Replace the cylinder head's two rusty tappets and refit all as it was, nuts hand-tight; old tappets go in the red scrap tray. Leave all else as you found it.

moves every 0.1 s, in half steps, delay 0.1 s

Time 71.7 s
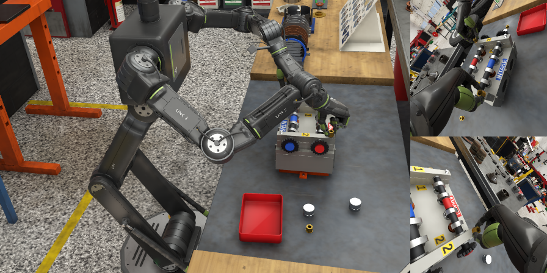C535 R578716555500600500584500554002t514535623i516561626m506544568r490540560l479540554e492694516 L555715616500600501426499567002t513465623i516439625m506456567r490460559l479460554e524684706

R496500499500394500500t503508497i502486495m500500497r500501497l500501498 L497496497499404497500t503489497i501511497m500500499r500500499l500500499
R496500499501396498500t502505499i501489497m500500497l500501498 L497496497499430497500t499499500i499501500m500500502r500500501l500500501
R496498499503404499500t502503499i501493498 L497496497501460498500t499501500i499498500m500500502
R496498499502422501500t500502500i500497500m500500501r500500501l500500501 L497498497502518501500t500503499i500497499
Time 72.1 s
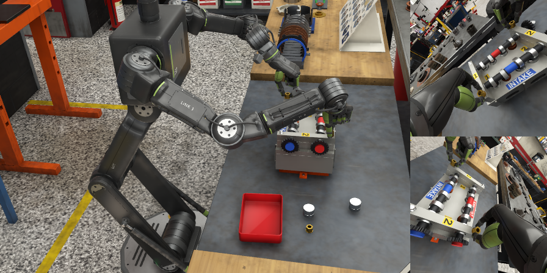C535 R578716555501600501525499597004t515533624i515561626m506544564r490541557l478541552e503683524 L555715616500600500402500521005t512467624i516437625m506457567r490460559l478460554e528688695

R496498499500442500500t499500500i500501500 L496498499502578501500t501507500i500495500m500500502r500500502l500500501
R496498500498468499500t499498500i500502500r500499501 L497498503500606500500t502508500m500500502l501501503e473466575
R496498500498488499500t499496500i500504499 L499496504498606499500t502505501i499498501m500500502r500500502l501501504
Rt500493500i500506499m500500502r500500502l500500502 L500496500496600499500m500500502r500500502l501501503
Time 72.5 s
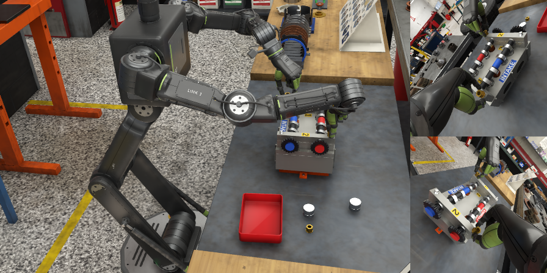C535 R578716555500600501497499600008t515531624i515564626m506544566r490540558l478541553e509675531 L554715616500600502435499576015t514474624i516433625m506457569r490460561l479461557e524682707

Ri500505499r500500502l500500503 L501496496497598501500i499500500m500500502r500500502l500500502
Rt501497500i500502500m500498505r500501505l501498505 L501496498497596501500m500500502r500500502
Rl501498503 L499496497498598499500m500500502r500500502l500500501
Rm500499504r500500504l501499503 L498496499498602499500t501497500i500503500m500500503r500500503
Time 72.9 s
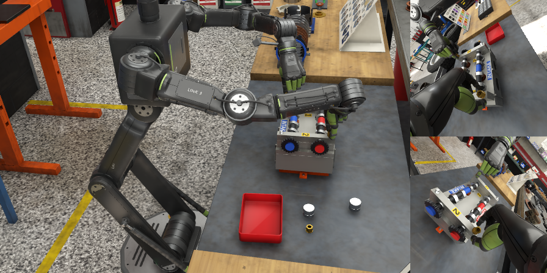C535 R578716554500600501497499600014t515526624i515569625m506542570r491540563l479539558e509674531 L555715616500600501502499600015t515475624i515432626m506457572r490460564l479461559e525680706

L498496499500610500500t500494500i500505500
Rm500500502r500500502 L499498497500614500500i500506500
Rm500501502 L497498497499598502500t500495500i500505500
L496498499500570500500t501493498i501509497r500499499e527484437
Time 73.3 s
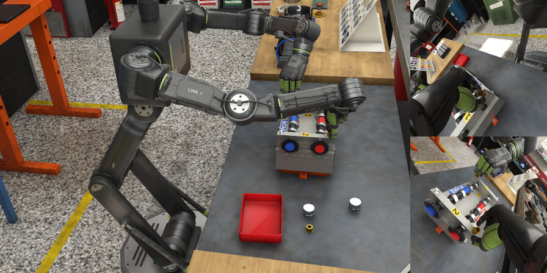C535 R578716554501600501497499600014t515526624i515568625m506542573r491540565l479539559e509675531 L555715615500600500572500570007t515469625i515437626m506457574r490460566l479461559e533680690

L496498500500538500500t502482494i503519493m500500497r500500497l500500498
Rm500501501 L497496501500516500500t502477491i504523490l501500497
Lt502477490m500500497r500500497
L497496501i504522490m500500497r500500497l501499497
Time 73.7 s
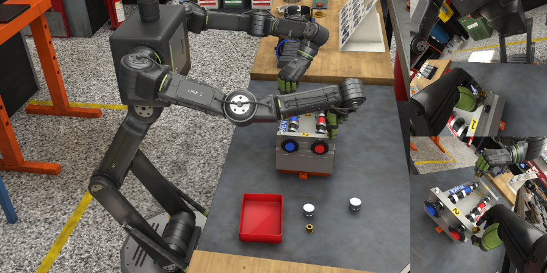C535 R578716554501600501497499600015t515526624i515568625m507544574r491540566l479539559e509675531 L555715615499600500583500556003t515466624i516440625m507457571r490460563l479461557e535678685

Lm500500497r500500497
Lt503479491m500500497r500500497l500500498
R493496502 Lm500500497r500500497l500500498
R492496503 Lt507478491m500500497l500500498
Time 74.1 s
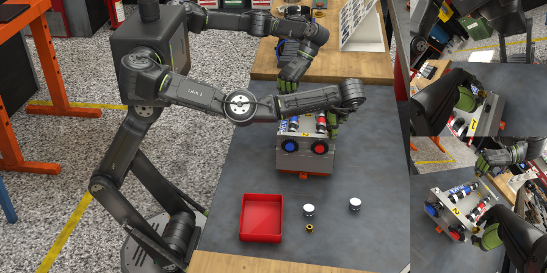C535 R578716554501600501497499600015t515526624i515568625m507544574r491540566l479539559e508675531 L555715615499600500583500556002t512466623i522441625m507456567r491460560l479460554e535678685

Lt508477491i498522490m500500497r499499498l500499498
hold
Lt509478491i500521490m500499498r500499498l500499499
R495498502 Lt506479492i504519492r500499499l500499499
